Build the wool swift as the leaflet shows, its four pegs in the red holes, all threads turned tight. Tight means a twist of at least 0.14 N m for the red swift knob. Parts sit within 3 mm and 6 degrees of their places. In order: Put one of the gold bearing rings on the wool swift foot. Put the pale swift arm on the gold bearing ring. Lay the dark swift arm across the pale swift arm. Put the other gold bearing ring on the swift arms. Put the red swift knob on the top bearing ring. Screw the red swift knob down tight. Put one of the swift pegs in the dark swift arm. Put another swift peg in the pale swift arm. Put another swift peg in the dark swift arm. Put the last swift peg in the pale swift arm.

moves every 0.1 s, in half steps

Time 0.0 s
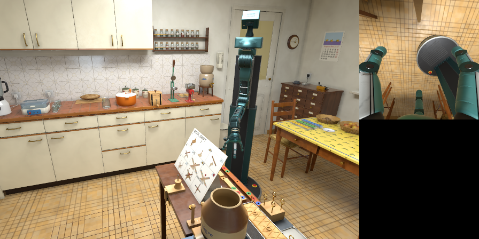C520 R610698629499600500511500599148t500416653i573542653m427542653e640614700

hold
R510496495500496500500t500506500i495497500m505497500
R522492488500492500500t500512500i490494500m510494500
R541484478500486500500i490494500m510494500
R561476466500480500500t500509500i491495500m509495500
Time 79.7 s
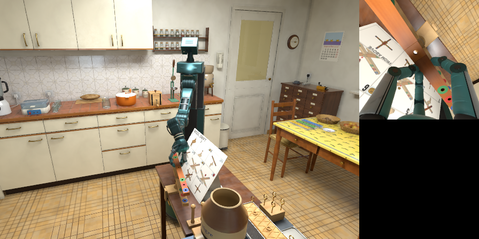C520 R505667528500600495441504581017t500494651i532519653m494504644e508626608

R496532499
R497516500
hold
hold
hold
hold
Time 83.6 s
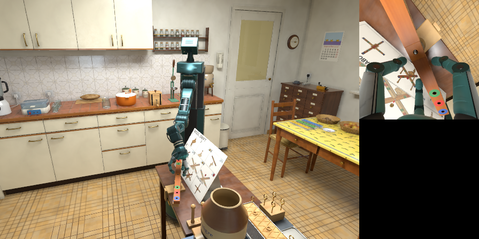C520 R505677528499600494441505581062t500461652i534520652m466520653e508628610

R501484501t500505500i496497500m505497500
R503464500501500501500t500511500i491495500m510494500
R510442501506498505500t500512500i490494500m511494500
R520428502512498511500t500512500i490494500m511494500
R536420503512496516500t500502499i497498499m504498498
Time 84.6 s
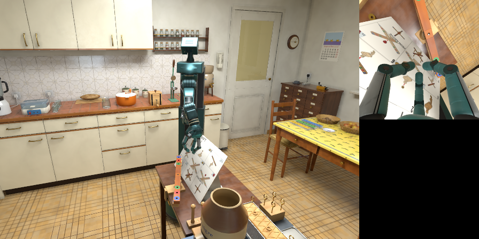C520 R522642532486599496437494577012t500484649i512507648m489506648e519620603

R564420515492494500500t500504499i495497498m505497498
R567424518492494503500t500493504i509505505m490506505
R566436520490492508500m494504503
R559452521489490515500
R551468522490486523500
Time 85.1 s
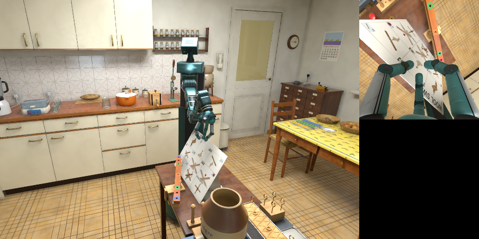C520 R539625536479597485432496573027t500478652i519511652m481511652e531617602

R545480522491484527500
R542492525491484530500
R542502528490484529500
R537510534482484519500
R530516535476484505500
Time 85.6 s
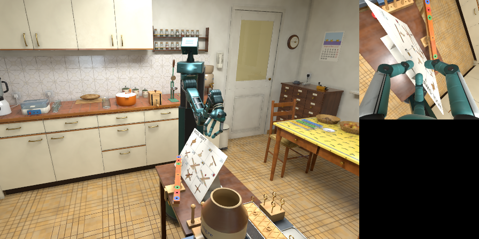C520 R549625543462587469423489563028t500477652i519511652m481511652e544623609

R521522536474484498500
R516524533477486498500
R510522525483492498500
R506516517489494498500
R503508508
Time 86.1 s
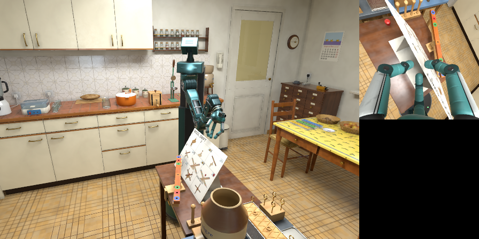C520 R552630550468581451417501556028t500477652i519511652m481511652e543638621

R501504501
hold
hold
hold
R493512499
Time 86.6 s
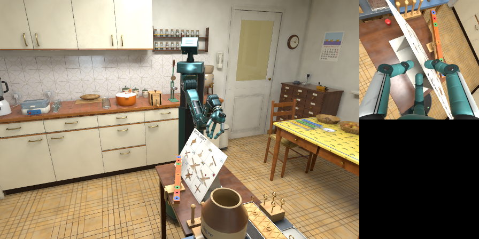C520 R552630550468581451417501556028t500477652i519511652m481511652e543638622

R486524498500500503500
R481530497
R483528495
R487524496
R491516498
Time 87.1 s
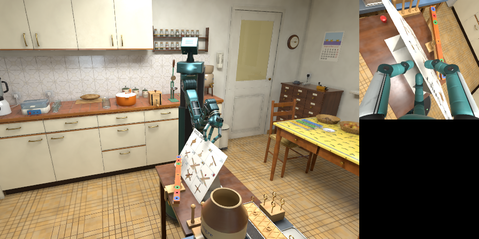C520 R548637549467581452417500556028t500477652i519511652m481511652e540642625

R496508499
hold
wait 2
Rt500505500i496498500m504498500
hold
Rt500505500i496498500
